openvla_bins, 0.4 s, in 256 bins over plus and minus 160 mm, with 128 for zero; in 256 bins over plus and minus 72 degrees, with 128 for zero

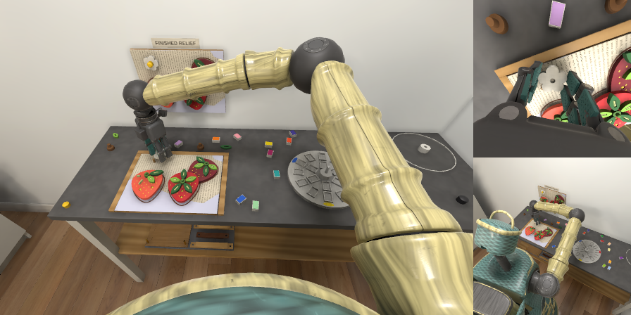R -281 -21 799, 1 69 72, 79 44 -43, 47. Base. Head -8 46. Camera 612, 0 -69 -72

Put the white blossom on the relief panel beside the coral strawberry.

115 134 124 128 127 127 91 128 128 128 128 128
